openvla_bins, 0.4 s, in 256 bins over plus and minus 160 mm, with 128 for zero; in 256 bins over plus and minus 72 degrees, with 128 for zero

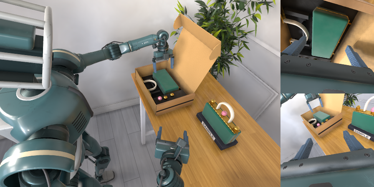R 128 154 642, 20 -47 86, 98 14 -16, 86. L 153 -162 1055, 11 84 53, 94 -27 23, 110. Base. Camera 777, -2 -68 -73

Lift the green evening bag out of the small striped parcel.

128 128 128 128 128 128 198 128 136 136 128 128 128 254 128 128 128
